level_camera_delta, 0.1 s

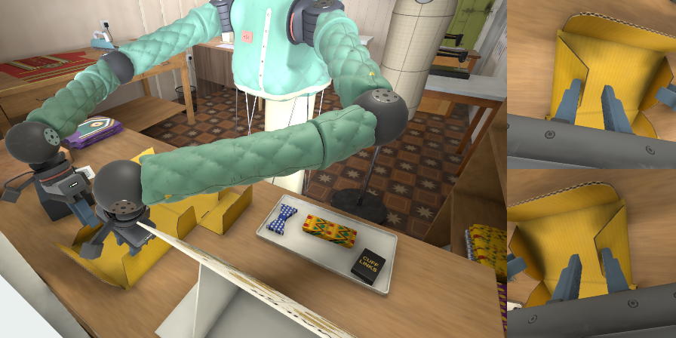R -395 470 435, 29 94 -17, -82 33 47, 28. L -273 470 365, -29 94 17, -81 -34 47, 28. Base. Camera 1390, 0 59 81, 100 0 0

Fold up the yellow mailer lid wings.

R515524490499501497499 L483524507502500502499 B500500500
